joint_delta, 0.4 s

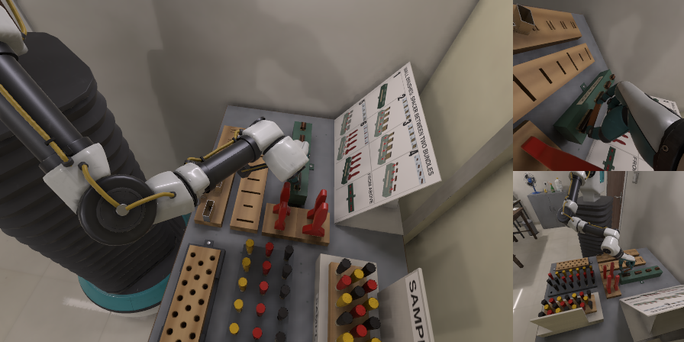R joints -6 48 90 68 -45 -64, 426 -475 72, 27 -25 -93, 68 73 0, 33, tips 16 14 124, 15 78 126, 6 45 63, -10 43 56, -22 42 51. Torso joints 450. Base. Camera 14 -706 704, 43 39 -81, 70 -71 3

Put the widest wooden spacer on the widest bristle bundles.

R487477509365540670484t502523496i503478496m500500500r500500500l501499501 B500500500
